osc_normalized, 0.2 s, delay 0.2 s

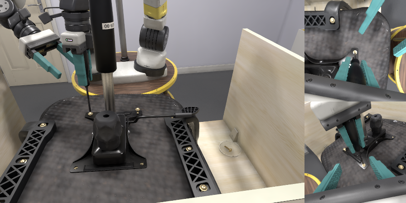R 434 -174 369, 47 68 -57, 82 -57 0, 74. L 492 -113 356, 6 -6 -100, -96 26 -7, 27. Camera 1071 21 645, -82 10 -56, 13 99 -2

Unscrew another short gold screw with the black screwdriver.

[0.000, 0.000, 0.000, 0.000, 0.000, 0.000, -0.35, -0.001, -0.002, -0.026, 0.001, 0.001, 0.010, 1.00]
